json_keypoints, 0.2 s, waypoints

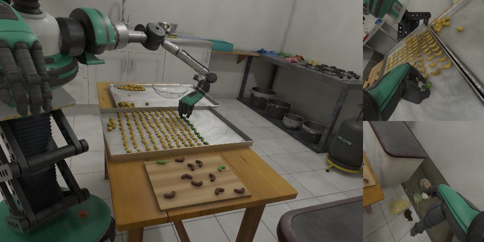R 488 -167 337, 0 0 -100, 100 0 0, 96, tips 15 -12 123, 21 106 124, 4 106 125, -13 107 122, -28 104 102. L 264 591 20, -1 1 -100, 37 93 1, 10, tips 15 -29 124, 15 -63 125, 6 -45 69, -10 -42 61, -22 -40 56. Base. Camera 903 -307 490, -54 74 -41, 76 63 13
{"right": {"points": [487.7, -167.4, 457.1, 429.9, -167.3, 337.0, 545.9, -167.4, 337.2], "thumb": [14.9, -12.0, 123.1], "index": [21.1, 105.6, 124.2], "middle": [3.9, 106.3, 125.3], "ring": [-12.6, 106.7, 121.6], "little": [-28.1, 104.4, 102.2]}, "left": {"points": [265.8, 589.0, 139.9, 269.6, 604.3, 20.0, 258.5, 576.7, 19.8], "thumb": [15.4, -28.9, 124.5], "index": [15.3, -62.6, 125.4], "middle": [6.4, -44.9, 68.9], "ring": [-10.2, -41.6, 60.9], "little": [-21.7, -40.4, 56.1]}, "base": [0.0, 0.0, 0.000]}

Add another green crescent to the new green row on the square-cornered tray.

{"right": {"points": [487.7, -167.5, 457.1, 429.9, -167.4, 337.0, 545.9, -167.4, 337.2]}, "left": {"points": [266.0, 589.0, 152.0, 270.2, 605.4, 32.1, 258.3, 575.7, 31.9], "thumb": [15.4, -28.8, 124.5], "index": [15.4, -65.3, 125.4], "middle": [6.4, -45.4, 70.1], "ring": [-10.2, -41.6, 62.3], "little": [-21.5, -40.4, 57.7]}, "base": [0.0, 0.2, 0.000]}
